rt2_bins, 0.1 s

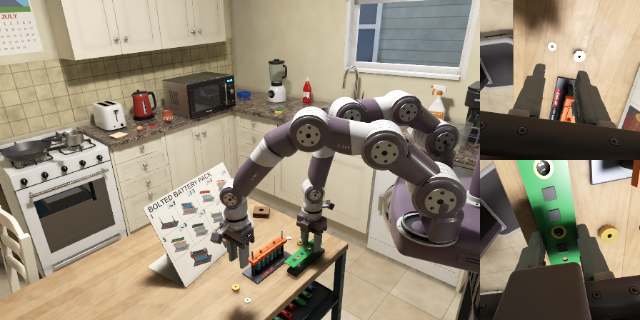R 393 3 53, -1 -1 -100, 95 -31 0, 41. L 528 292 162, -1 0 -100, 95 -31 -1, 36. Base. Camera 120 986 831, 44 -80 -40, -88 -46 -5

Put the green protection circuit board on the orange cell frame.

0 136 137 141 128 128 128 159 128 128 128 128 128 128 158 128 128 128
